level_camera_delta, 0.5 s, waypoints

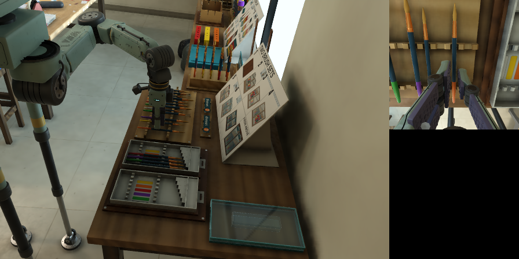R -65 663 887, 0 100 0, -5 0 -100, 11. Base. Camera 1517, 6 61 79, 100 -10 0

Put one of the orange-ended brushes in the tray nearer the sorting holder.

R501517500 B500500500
